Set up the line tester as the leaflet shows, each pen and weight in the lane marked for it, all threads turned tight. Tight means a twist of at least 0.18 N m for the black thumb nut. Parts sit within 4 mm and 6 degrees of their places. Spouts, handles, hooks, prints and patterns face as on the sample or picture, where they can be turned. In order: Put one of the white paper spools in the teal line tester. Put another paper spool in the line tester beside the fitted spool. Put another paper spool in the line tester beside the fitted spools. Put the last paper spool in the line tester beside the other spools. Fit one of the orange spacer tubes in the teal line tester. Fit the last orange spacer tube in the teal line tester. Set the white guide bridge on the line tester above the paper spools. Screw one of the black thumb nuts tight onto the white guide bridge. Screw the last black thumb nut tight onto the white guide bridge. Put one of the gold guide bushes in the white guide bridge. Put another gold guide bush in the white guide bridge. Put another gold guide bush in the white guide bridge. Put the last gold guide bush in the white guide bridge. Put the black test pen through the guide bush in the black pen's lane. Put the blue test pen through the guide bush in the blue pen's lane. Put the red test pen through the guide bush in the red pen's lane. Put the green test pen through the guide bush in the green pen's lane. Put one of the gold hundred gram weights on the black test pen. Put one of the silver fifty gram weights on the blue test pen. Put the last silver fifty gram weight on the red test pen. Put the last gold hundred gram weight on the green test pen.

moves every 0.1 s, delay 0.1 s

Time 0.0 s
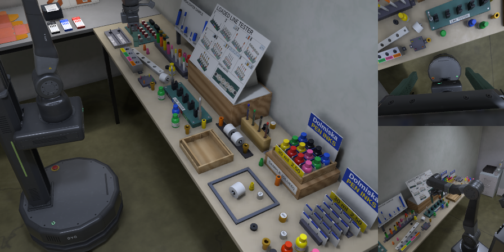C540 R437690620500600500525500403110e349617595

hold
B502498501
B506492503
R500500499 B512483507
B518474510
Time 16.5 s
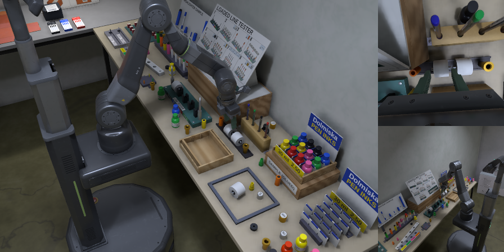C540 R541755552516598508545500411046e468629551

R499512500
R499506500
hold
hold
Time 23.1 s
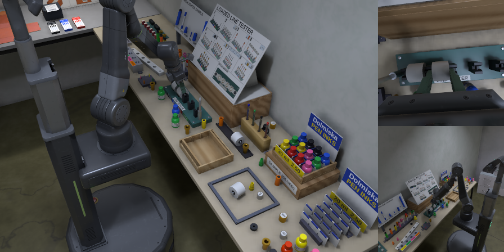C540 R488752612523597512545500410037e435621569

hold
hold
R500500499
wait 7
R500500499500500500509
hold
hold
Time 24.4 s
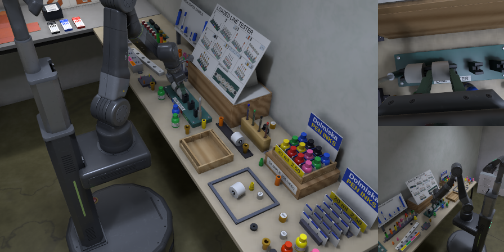C540 R488753612523597512545500411037e436621570

hold
hold
R500499500
R500497500
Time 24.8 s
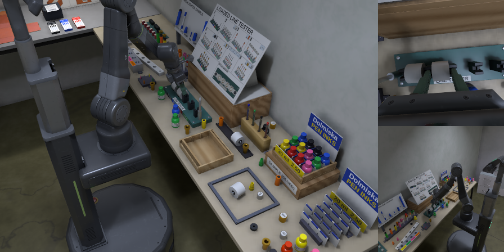C540 R488753612523597512545500410046e436621570

R500490500
R501480498
R506467492
R513459483
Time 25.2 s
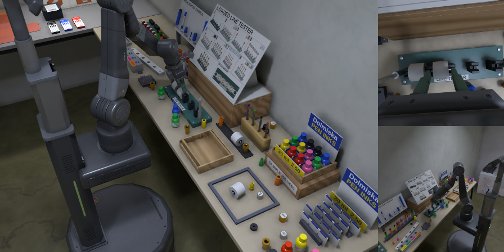C540 R489749612523597512545500411046e433620566

R523463471
R532473460499500501500
R537484455499500502500
R538492453499500502500
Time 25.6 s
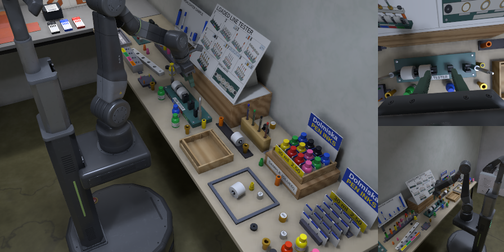C540 R500733598522597512545500411046e428617553

R539499451498500501500
R539503451498500501500
R539507451498500501500
R540508451498500501500
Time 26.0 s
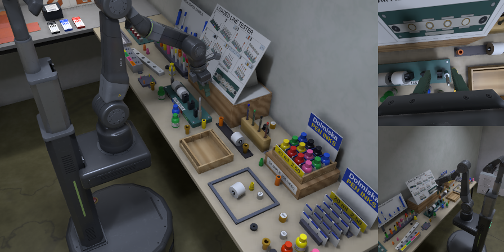C540 R516733578520597511545501411046e434618551

R539509452498500502500
R539510452
R539513452499500501500
R537515453498500501500
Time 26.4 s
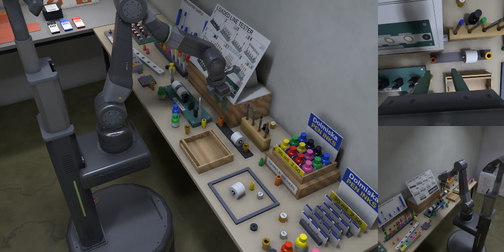C540 R533737557517598509546500411046e448621550

R534519456
R529522463499500500500
R519522476
R509518489
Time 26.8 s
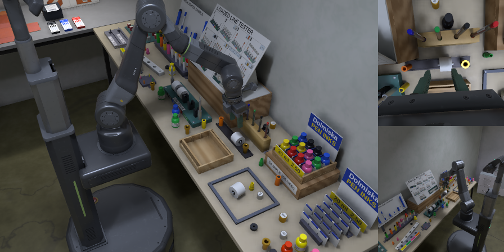C540 R547745540516598508546500411046e465627546

R502510497
hold
hold
R499499500
hold
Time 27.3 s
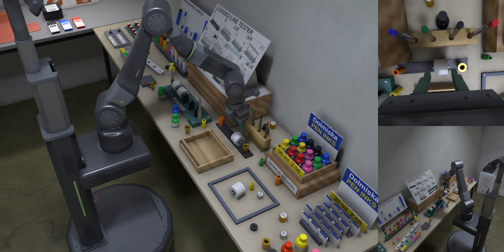C540 R548749539516598508546500411046e470629545

hold
R498499501
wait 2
R499500500
R498506500
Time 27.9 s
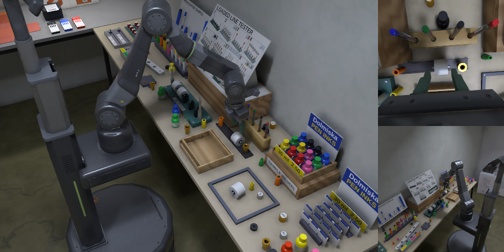C540 R548749539516598508546500411046e470629545

R498514499500501501500
R498519499
R499521500
R498518500
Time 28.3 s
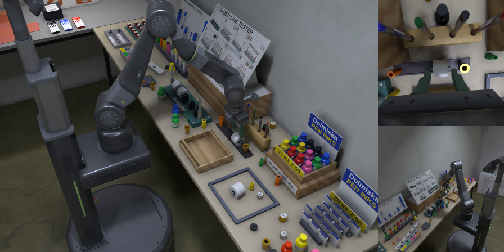C540 R548755538515599508545500411046e473631545

R499513500
R499506500
hold
hold
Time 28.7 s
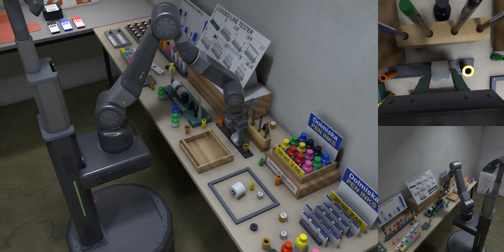C540 R548760538515599508545500411046e477634545

hold
hold
R499499500500500500497
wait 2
R499499501500500500497
hold
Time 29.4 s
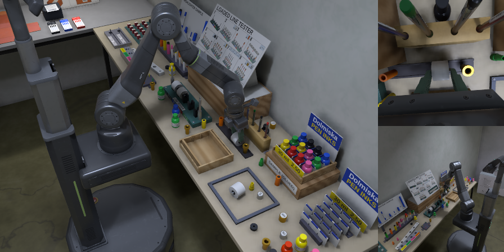C540 R548760538515599508545500411040e477634545

R499500500500500500497
hold
R499500500500500500497
hold
R499500500500500500497
R498495500
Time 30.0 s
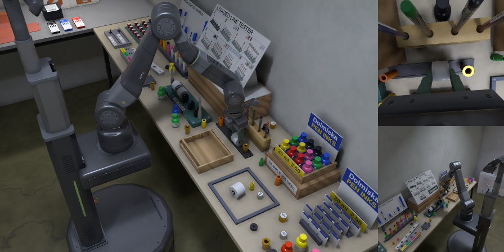C540 R548760539515599508545500411038e477634546

R498486501500500500497
R495472505
R490458511500500499500
R482452519
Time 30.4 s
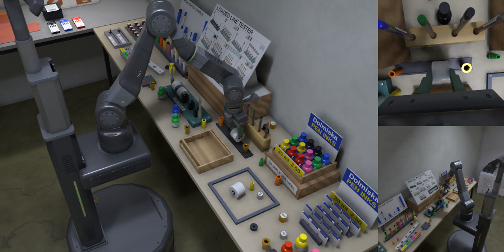C540 R547752540515599508545500411037e473631546

R474453528501500499500
R469458535501500499500
R466464539501500498500
R463470542
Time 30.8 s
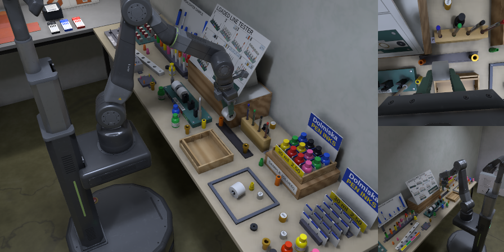C540 R536733552517598509545500411037e453622548

R461475543501500499500
R460479544501500499500
R460482545501500498500
R460488546501500498500
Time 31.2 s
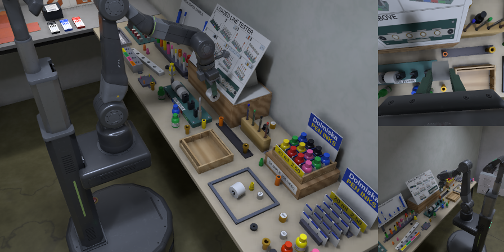C540 R519723571520598509545500410037e433617547

R459495547502500499500
R461506546502500499500
R465520542
R472534533501500499500
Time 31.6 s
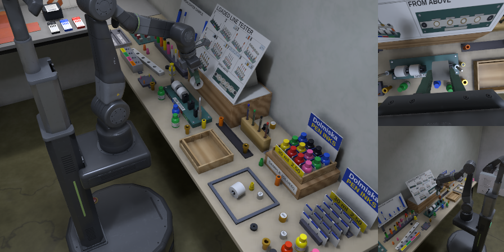C540 R502723590522597510544499410037e422616544

R481545522
R489544512
R495535505
R498520502
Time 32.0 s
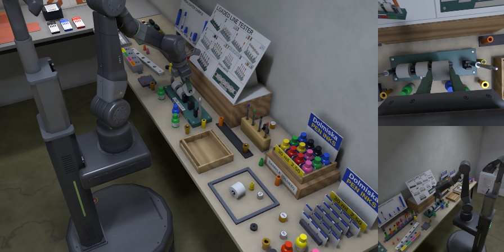C540 R495738599523597511544500410037e428617553

R500508500
hold
hold
hold
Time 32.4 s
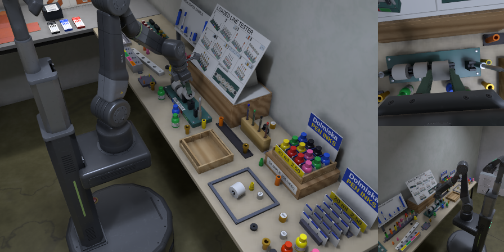C540 R495743599523597511544500410037e431618557

hold
hold
R500500499
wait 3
R500501500
R500503500500499499500
R500504499
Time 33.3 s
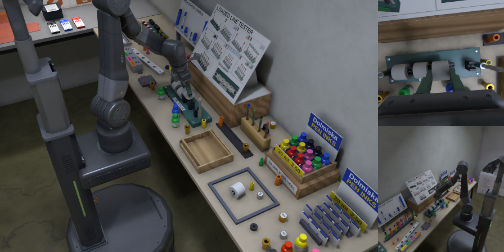C540 R495744599523597511544500410037e432618557

R500505499
R500505500
R500505500
R500505500
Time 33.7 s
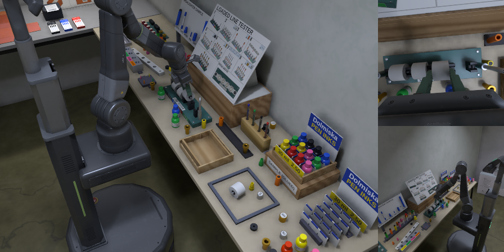C540 R495746599523597511545500411037e433619559

R499505499
R499505499
R500505499
R500505500
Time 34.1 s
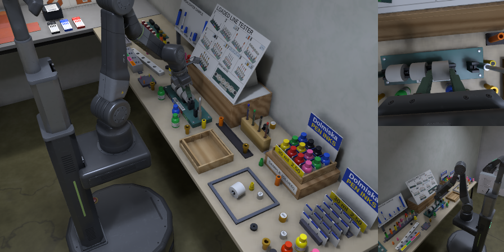C540 R495749599523597511545500411037e434619560

R500505500
R500506500
R500506499
R500505499
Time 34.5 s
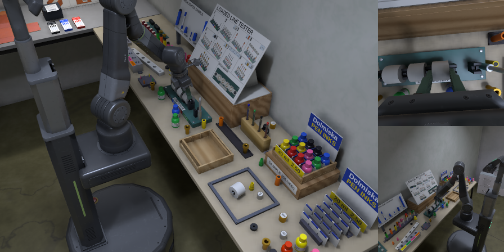C540 R495751599523597511545500411037e436620563

R500505500
R500504501
hold
hold
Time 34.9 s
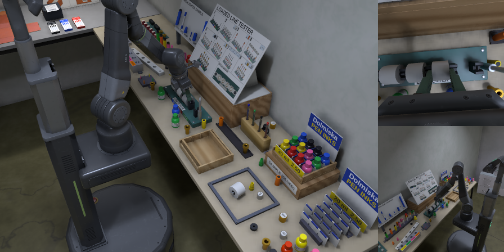C540 R495753599523597511545500411037e438620564

R501501500501500500509
hold
hold
hold
R499498499
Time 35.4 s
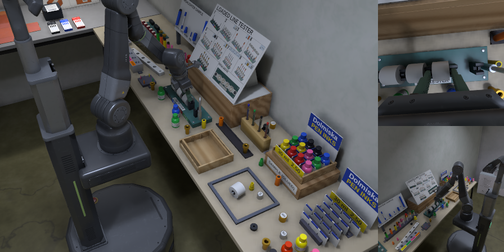C540 R495753599523597512545500411046e438621564

R499491497
R500484492
R500483476500502499500
R501487459500504500500
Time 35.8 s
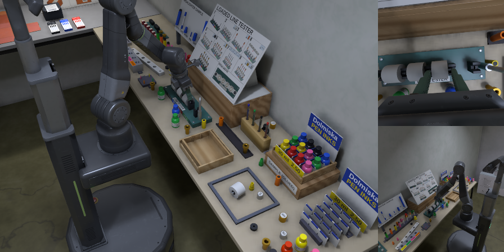C540 R495750598523596512545500411046e435619561

R506493447499509501500
R513498441499514501500
R518500439499518501500
R521500439499522501500
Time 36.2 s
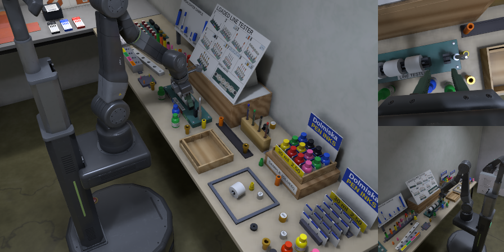C540 R498746577524597509533500406046e431617551

R523500439499524501500
R524500439499524501500
R524500440499524501500
R525499440500525501500
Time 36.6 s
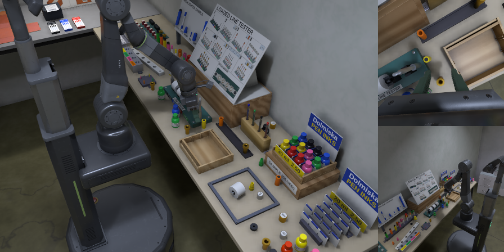C540 R507746551524597501501501400046e435618547

R525500440500525502500
R526500441500524502500
R526500441499524501500
R525500441499524501500
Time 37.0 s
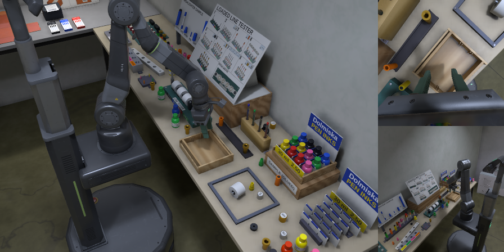C540 R518746526520598494466501406046e446620542

R525500441500524501500
R526499441500524501500
R526499442500522501500
R525500443500519501500
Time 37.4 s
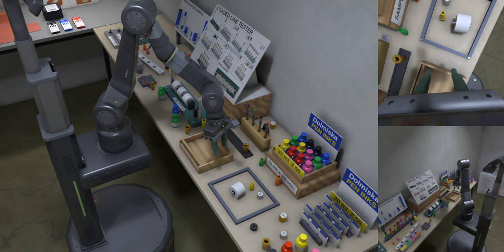C540 R528746501515598489436501423046e459624534

R524502445500514500500
R522505450500509500500
R516508464500505500500
R509509479
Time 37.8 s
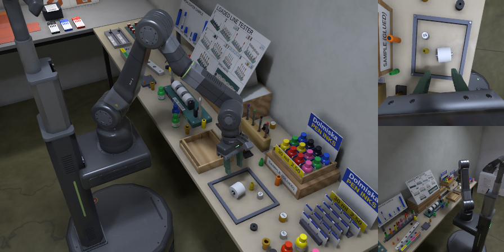C540 R539747478511599487421501439046e471632523

R503505492
R501501498
hold
hold
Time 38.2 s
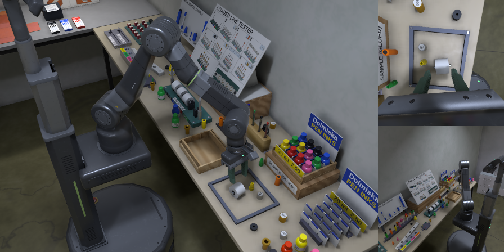C540 R541750472511599487420501440046e475635520

hold
hold
R498499501
R498499502
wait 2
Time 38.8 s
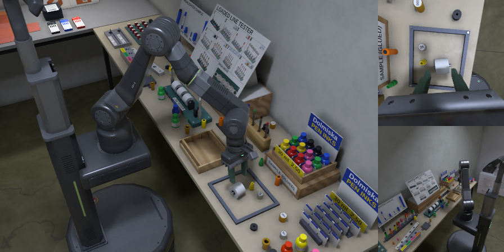C540 R541750472511599487420501440046e475634520

hold
R499506500499499500500
R498513499499498500500
R498519499500498500500
R498520499500498500500
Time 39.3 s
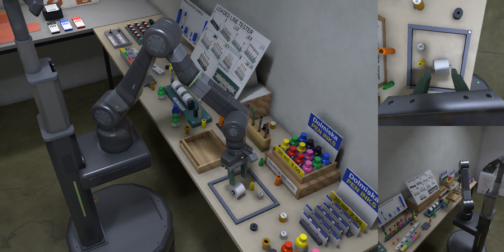C540 R541754472511598486421500439046e476635519

R498518499
R499512500
R499505500
hold
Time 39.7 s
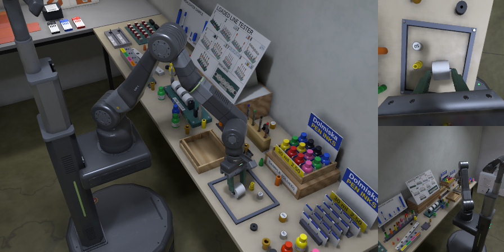C540 R541761471511598486422500438046e480638518

hold
hold
R499500501500500500497
hold
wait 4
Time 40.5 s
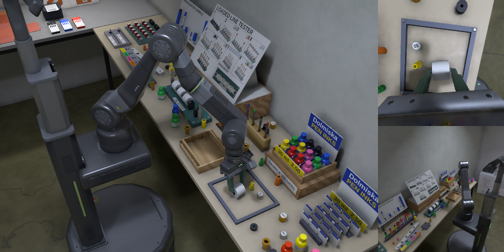C540 R541761471511598486422500438046e480639517

hold
R499499500500500500497
hold
R499499500500500499497
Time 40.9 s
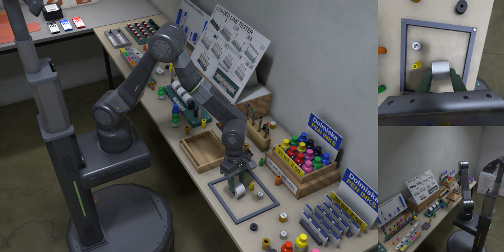C540 R541761471511598486422500438040e480639517

hold
R499499501500500500497
hold
R499499501500500500497
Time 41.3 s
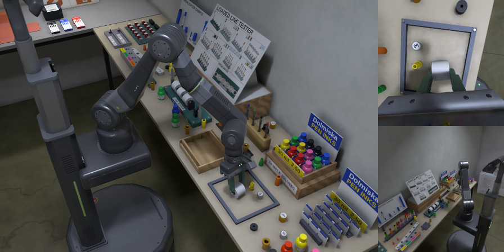C540 R541761471511598486422500438038e480639517

R498495502
R497488506500500500497
R493481517500499500500
R486475530500497499500
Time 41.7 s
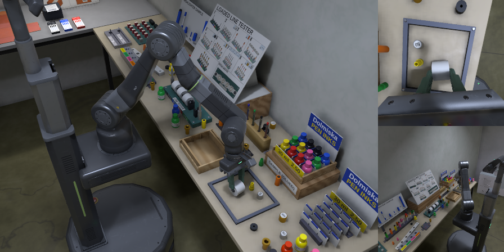C540 R540758473511598487422500437037e479637518

R481474542499494499500
R478475549499490500500
R477477551500487500500
R477478552500483499500
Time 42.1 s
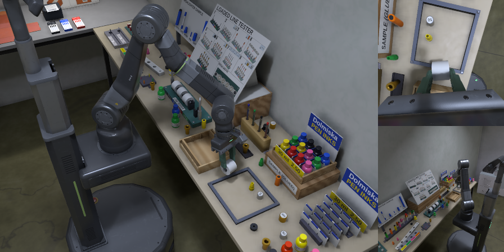C540 R532748492513598487430500429037e466628529

R477478553499481499500
R477478553499480499500
R477478553500480499500
R477478553500480499500
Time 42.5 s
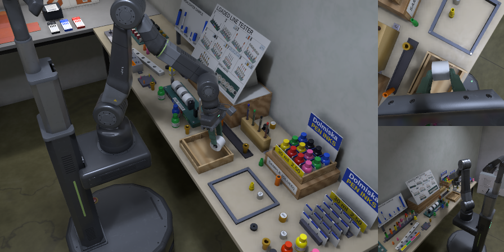C540 R523739514518598490452500412037e448620539

R477478554500480499500
R477478554500480500500
R478478554500480500500
R479478554500479499500
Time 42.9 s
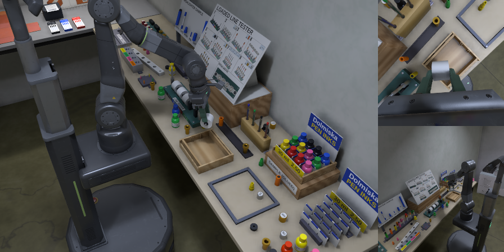C540 R513729537522598495479499402037e429617543

R480478555501479499500
R481478555501480499500
R483478555501480499500
R486479555501480499500
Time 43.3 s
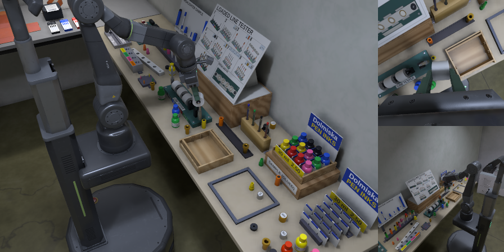C540 R504720560524597501509499400037e415616539

R491486551501482500500
R497497543501486500500
R501515533501488500500
R502535524501489499500
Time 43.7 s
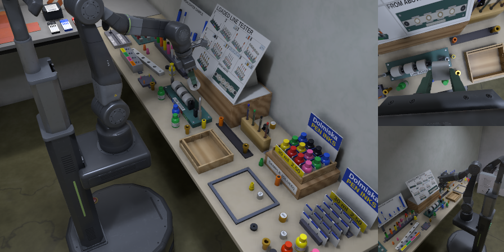C540 R501716580524597508532499405037e414616537

R501549516501490499500
R501553509500493500500
R501545504500495500500
R500532501
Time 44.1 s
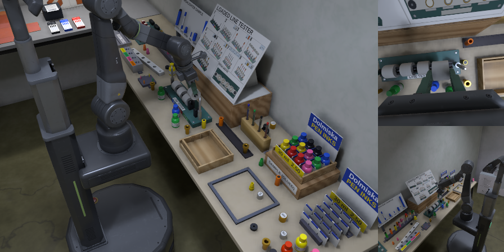C540 R501737586523597510544499410037e426617547

R499518499
R499507499
R500501500
hold
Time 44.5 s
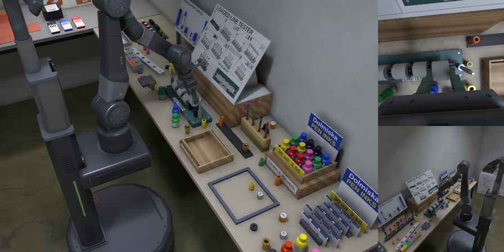C540 R501744586523597511545499411037e432618553

R500499500
hold
hold
R501499499
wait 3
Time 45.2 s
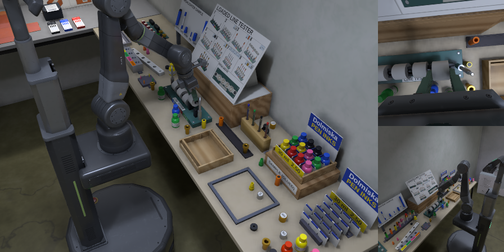C540 R502743586523597511545500411037e433618553

R499501499
R499503499
R499504499501500500500
R499505499
R500505499
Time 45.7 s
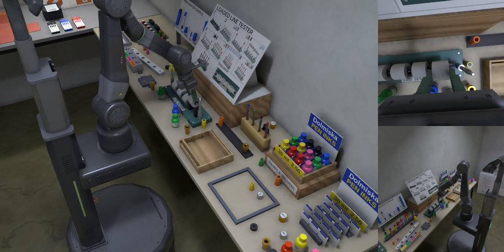C540 R502745585523597512545500411037e433618553

R500505500
R499504500
R499504500
R500504500
